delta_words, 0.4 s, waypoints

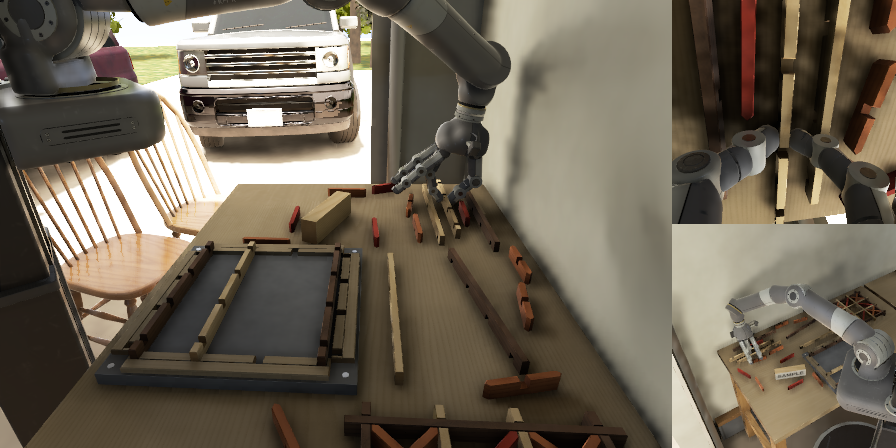R 245 369 891, -17 98 1, -98 -17 8, 6, tips 0 -16 176, 30 117 164, 0 13 178, -30 117 163. Base. Camera 396, -1 44 90, 100 3 0

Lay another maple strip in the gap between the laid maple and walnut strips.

R up 46 close 6t500505498i500488507m500493498r500487509 B500500500
